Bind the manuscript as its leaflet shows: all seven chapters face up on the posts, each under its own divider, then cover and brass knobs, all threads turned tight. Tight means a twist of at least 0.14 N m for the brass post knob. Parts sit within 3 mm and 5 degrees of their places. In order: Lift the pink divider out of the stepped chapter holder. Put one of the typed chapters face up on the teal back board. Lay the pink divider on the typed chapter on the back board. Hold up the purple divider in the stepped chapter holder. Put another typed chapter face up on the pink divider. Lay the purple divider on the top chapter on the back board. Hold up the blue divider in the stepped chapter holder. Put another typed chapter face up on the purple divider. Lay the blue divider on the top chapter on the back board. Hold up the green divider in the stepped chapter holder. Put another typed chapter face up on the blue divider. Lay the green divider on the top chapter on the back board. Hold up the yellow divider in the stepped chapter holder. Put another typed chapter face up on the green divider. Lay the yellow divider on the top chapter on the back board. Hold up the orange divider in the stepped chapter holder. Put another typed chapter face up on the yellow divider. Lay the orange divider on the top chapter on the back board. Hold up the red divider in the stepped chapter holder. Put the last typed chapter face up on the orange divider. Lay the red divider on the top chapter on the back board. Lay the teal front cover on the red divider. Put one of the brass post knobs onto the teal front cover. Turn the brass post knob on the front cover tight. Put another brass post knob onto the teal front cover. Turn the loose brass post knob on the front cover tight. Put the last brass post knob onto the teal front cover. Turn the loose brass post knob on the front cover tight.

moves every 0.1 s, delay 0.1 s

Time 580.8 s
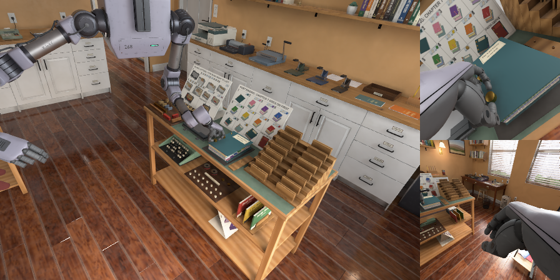C535 R369638409533585541590485459014t515532625i522562625m505561626r489540566l473537560e314588475 L526702544500600499425499434016t516476608i523432609m505457574r489460566l473462559e454637591

L500500500502473500500t500500501i500501500m500500501r500500501l500501500
L500500500501482501500t500498501i500502501m500500501r500500501l500500501
L500500500500491501500t500497501i500503501r500500501l500500501
hold
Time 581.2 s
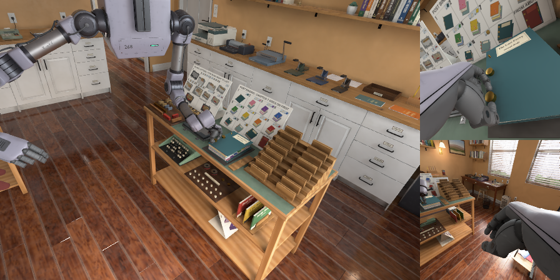C535 R369638409533585541590485459014t515532625i522562625m505561626r489540566l473537560e314588475 L526702544500600500451500413013t516474608i523435609m505457574r489460566l473463559e460638582

L499500500t500501500i500505500
Lt500500499i500501500
Lt500494497i499505497m500500498r500500499l500500499
Lt501489496i499509495m500500497r500500497l500500497
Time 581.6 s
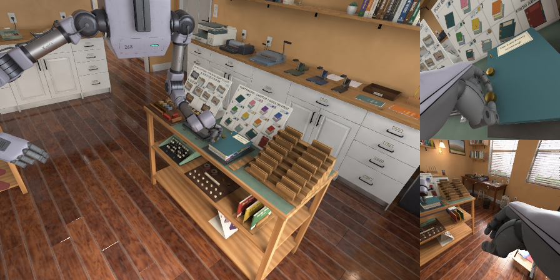C535 R370638410533585541590485459014t515532625i522562625m505561626r489540566l473537560e314588475 L526702544500600500453500412010t516473608i522439610m505456574r489460566l473463559e461638582

Lt501493498i500506497m500500497
L500500500500504500500m500500497r500500497l500500497
L501500501500524500500m500500497r500500497l500500498
L502501502500547500500m500500497r500500497l500500498
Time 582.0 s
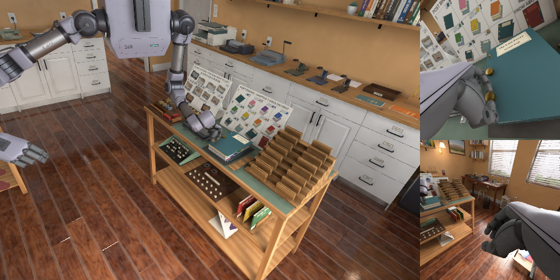C535 R370638409533585541590485459014t515532625i522562625m505561626r489540566l473537560e314588475 L526702544500600500451500413008t516471608i522439609m505456571r489460563l473463556e461638582

L502501502500559500500t501493498i500507497m500500497r500500497l500500498
L502500501500563499500t501492497i500508496m500500497r500499497l500499498
L502500500499562499500t500490496i499509495m500500497r500499497l500499498
L502500500499562500500t501488495i499510494m500500497l500499498
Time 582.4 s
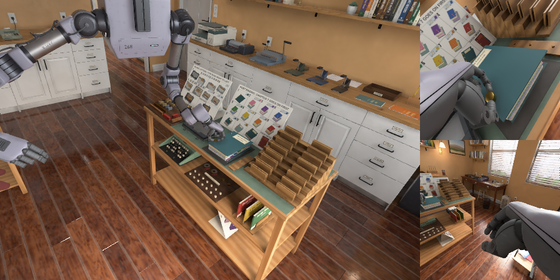C535 R369638409533585541590485460014t515532625i522562625m505561626r489540566l473537560e314588475 L527702544499600501402500481008t516471608i522440609m505456566r488459559l473462553e452635598

L502500500499562500500t501487495i499512494r500499498
L502500499499562500500t502486494i499512493m500499498l500499499
L502500499499560500500r500499499
L502500499499557500500r500499499l500499499
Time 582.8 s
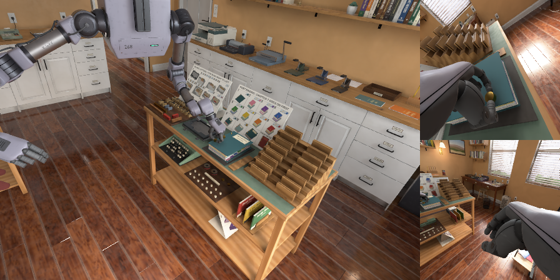C535 R369638410533585541590485460014t515532625i522562625m505561626r489540566l473537560e314588475 L527702544500600501423499564008t515471608i522440609m505456563r488458556l472461552e458630617

L502500499499557500500
L501500498499556501500
L501500498500557501500
L500500498500560501500
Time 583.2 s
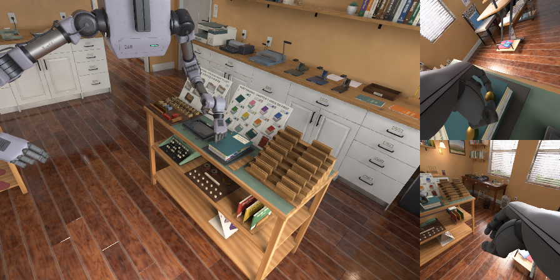C535 R369638410533585541590485460014t515532625i522562625m505561626r489540566l473537560e314588475 L527702543501600501494499600008t515471608i522440609m505455563r488457555l472460551e481624628

L500500498500561501500
L499500498500561501500t501487495i499512494
L499500498499547502500t501494498i500506497
L500499498500524502500t500501500i500501500
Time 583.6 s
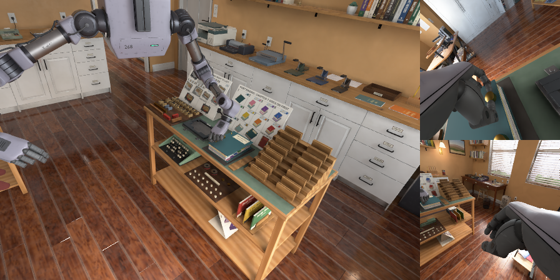C535 R370638410533585541590485460014t515532625i522562625m505561626r489540566l473537560e314588475 L527702543502600500565499576008t516471608i522440609m505455563r488457555l472460551e500624620

Li500499500
L501499499500500500500t500499500i500501500
L501499501500484500500t500499500i500500499
L501499502500460500500t499500500i500500499
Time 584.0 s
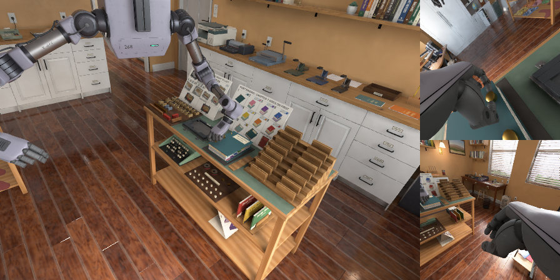C535 R369638409533585541590485459014t515532625i522562625m505561626r489540566l473537560e314588475 L527702542501600500577500563010t516472608i522438609m505455563r488457555l472460551e502626615

L501499503500444500500t499505500i500496499
L501499503500439500500t500508501i501491500m500501504r500501504l500501503
L500499501499438500500t500505500i501490500m500501507r500501505l501502505
L499500500499440499500t500501500i500495501m500501507r500501505l500502506
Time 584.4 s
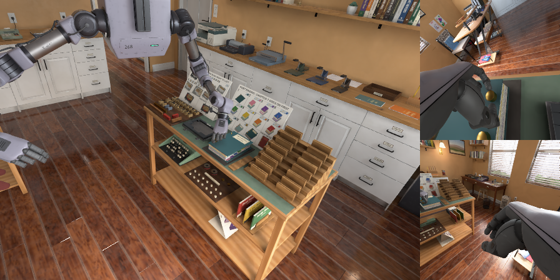C535 R370638410533585541590485459014t515532625i522562625m505561626r489540566l473537560e314588475 L527702543500600502522499598017t515477608i523434609m505456564r488458556l472460551e493622627

L499500501499444499500i500500501m500500506r500501506l500501505
L499500501500443499500t500499500m500500504r500501505
L499500501500443498500t500499500m500500503r500501504l500500502
L498500499501442498500
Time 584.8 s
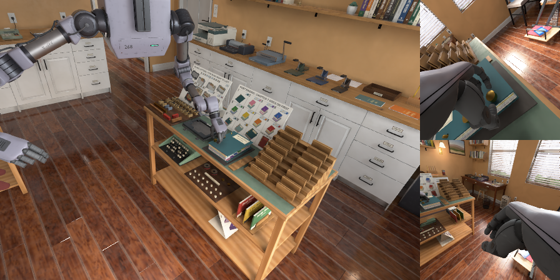C535 R369638410533585541590485459014t515532625i522562625m505561626r489540566l473537560e314588475 L527701544498600500434499576020t515478608i523430610m505457573r489460565l473462558e468627625

L498500499501438499500
L499500499501436499500
L499500500501438498500t500499500i500502500
L499500500501438499500
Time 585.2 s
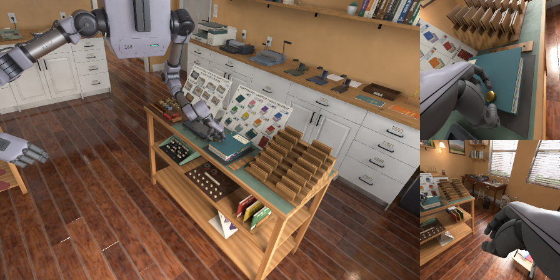C535 R369638410533585541590485459014t515532625i522562625m505561626r489540566l473537560e314588475 L526702544499600499400499497019t515477608i523430610m505457574r489460566l473462559e452633608

L499501499501441499500t501495499i500505498m500500499r500500499l500500499
L499501499502447500500t500499500i500501500m500500501r500500501l500500501
L499500499502457500500t500498499i500503499m500499500r500500501l500500501
L499500500501469500500t500502501i500499501m500500501
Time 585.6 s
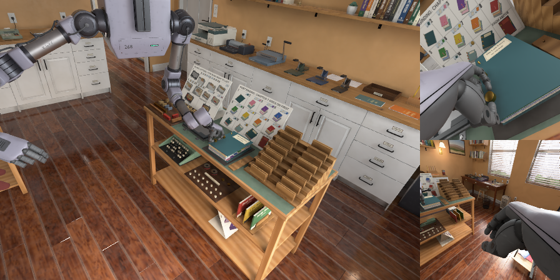C535 R369638409533585541590485459014t515532625i522562625m505561626r489540566l473537560e314588475 L526702544500600499432499427015t516475608i523433609m505457574r489460566l473462559e455637588

L500500500501479501500t500499500i500501500
L500500500501489501500t500496501i500504501
Lt500495500
L499500500501499500500t500496500i500505500
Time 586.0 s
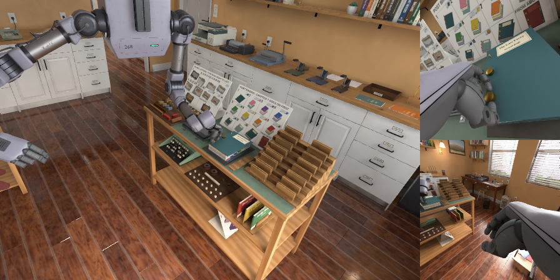C535 R370638409533585541590485459014t515532625i522562625m505561626r489540566l473537560e314588475 L526702544500600500453500412011t516473609i522436610m505457575r489460566l473462560e461638582

Lt500502500i500505500
Lt500498498i500505497m500500499r500500499l500500499
Lt501491496i499509494m500500497r500500497l500500497
L499501500499507501500t502485494i499513492
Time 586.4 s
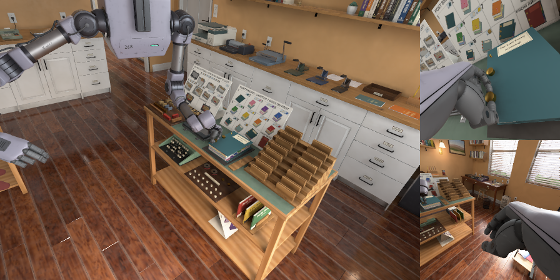C535 R370638410533585541590485460014t515532625i522562625m505561626r489540566l473537560e314588475 L526702544500600500453501412009t516472608i522439610m505457575r489460566l473462560e461638581

L500500500499529500500t501487495m500500497r500500497l500500497
L501500501500551500500t502486495i499514493m500500497r500500497l500500498
L501500501500561500500m500500497r500500497l500500498
L501500501500563500500t503486494m500500497r500500497l500500498
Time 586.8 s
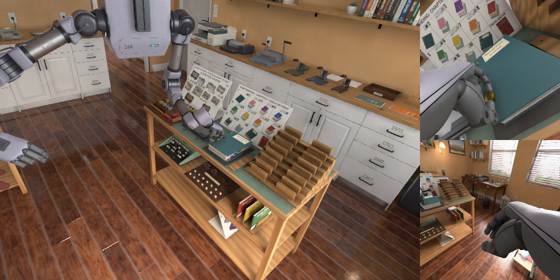C535 R369638409533585541590485460014t515532625i522562625m505561626r489540566l473537560e314588475 L526702544499600500417500444007t515470608i522440609m505457570r489460562l473462556e455637588

L501500500499562499500m500500497r500500497l500500498
L501500500499562500500
L501501500499560500500m500500497r500499498l500499498
L501501500499559500500
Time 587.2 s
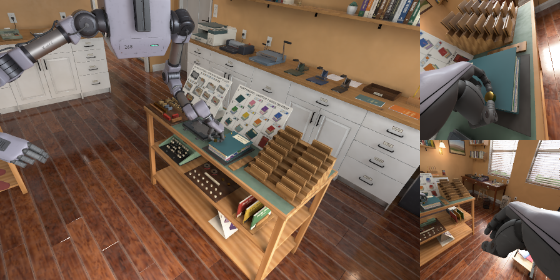C535 R369638410533585541590485460014t515532625i522562625m505561626r489540566l473537560e314588475 L527702544499600501404499529007t515470608i522440609m505456567r489460558l473462553e453632609

L502500500499558500500
L502500499500557500500m500499498r500499499l500499499
L501500499500556500500
L501500499500557501500
